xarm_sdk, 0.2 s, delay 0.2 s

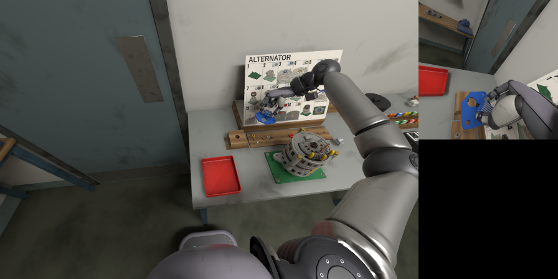R 516 -271 203, -25 20 -95, 64 77 0, 12, tips 13 23 104, 14 57 105, 5 38 53, -9 36 47. Base. Head -6 54. Camera 123 -10 613, 58 -6 -81, -10 -100 0
arm.set_servo_cartesian([516.1, -270.7, 203.1, -179.8, -18.4, 140.0])
arm.set_gripper_position(128)
arm.move_thumb(12.8, 22.7, 104.4)
arm.move_index(13.6, 57.3, 105.4)
arm.move_middle(5.4, 37.6, 52.9)
arm.move_ring(-8.7, 36.3, 46.9)
base.move(0.0, 0.0, 0.0)
head.move(-5.6, 54.4)

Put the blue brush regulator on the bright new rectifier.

arm.set_servo_cartesian([441.7, -366.5, 210.3, -179.7, -19.0, 168.3])
arm.set_gripper_position(0)
arm.move_thumb(14.8, 44.1, 96.6)
arm.move_index(16.1, 35.8, 98.2)
arm.move_ring(-8.7, 36.4, 46.9)
